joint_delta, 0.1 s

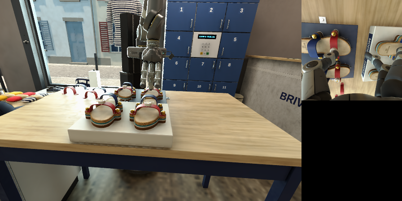R joints 28 33 -13 115 5 32 -8, 459 -330 110, 7 -9 -99, 65 -75 11, 79, tips 0 -52 176, 30 124 157, 0 51 178, -30 125 157. Torso joints 852. Base. Camera 932 -823 284, -65 67 -36, 71 70 3

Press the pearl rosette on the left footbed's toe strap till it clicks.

R495489499520510465511502t500498501m500500500r500499501 B500500500
